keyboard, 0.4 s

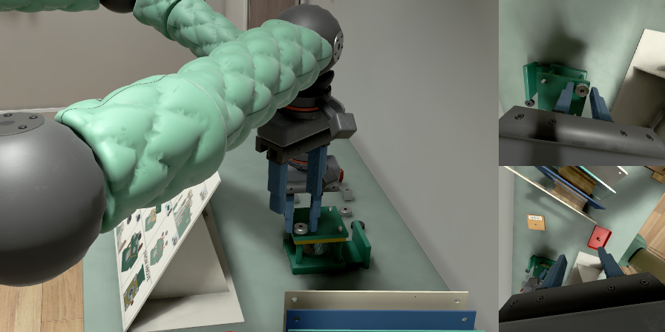R 73 532 938, 0 100 0, -72 0 -70, 58. L 105 747 1213, 0 100 0, -99 0 -12, 31. Camera 845, 1 46 89, 100 -2 0

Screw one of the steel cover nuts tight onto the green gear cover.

L> e3 x12
